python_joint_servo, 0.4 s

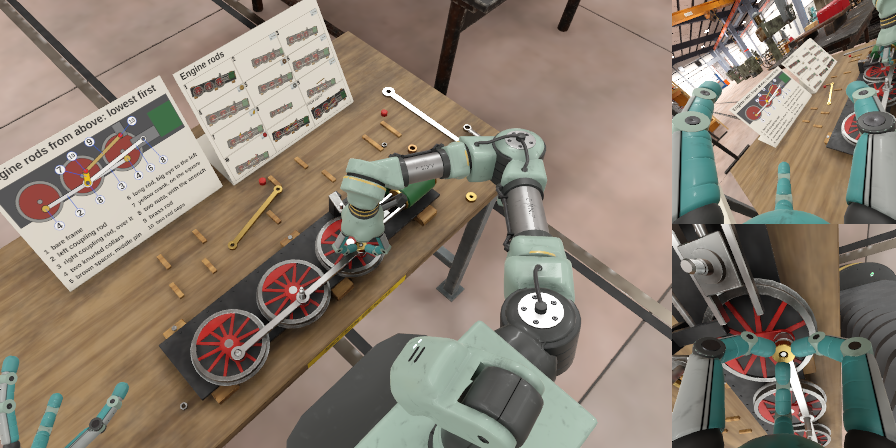R joints 73 55 -81 117 -136 109 71, 428 -268 69, 0 0 -100, -71 70 0, 20, tips 0 -19 131, 15 8 132, -16 8 132. L joints 19 32 35 123 -115 99 -145, 459 307 315, 68 -73 -7, -74 -68 -1, 142, tips 0 82 147, 71 -41 147, -71 -41 147. Torso joints 369. Base. Camera 38 169 1071, 39 -37 -84, -69 -73 0
right.servo_j([1.283, 0.963, -1.413, 2.050, -2.368, 1.907, 1.241])
right.gripper.move(0.020)
right.move_thumb(0.000, -0.019, 0.131)
right.move_index(0.015, 0.008, 0.132)
right.move_middle(-0.016, 0.008, 0.132)
left.servo_j([0.327, 0.555, 0.612, 2.144, -2.010, 1.727, -2.528])
left.gripper.move(0.142)
left.move_thumb(0.000, 0.082, 0.147)
left.move_index(0.071, -0.041, 0.147)
left.move_middle(-0.071, -0.041, 0.147)
torso.move(0.369)
base.move(0.000, 0.000, 0.000)

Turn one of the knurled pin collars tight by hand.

right.servo_j([1.211, 0.957, -1.317, 2.055, -2.428, 1.982, 1.923])
right.gripper.move(0.017)
right.move_thumb(0.000, -0.020, 0.131)
right.move_middle(-0.016, 0.007, 0.132)
left.servo_j([0.327, 0.556, 0.612, 2.144, -2.010, 1.728, -2.526])
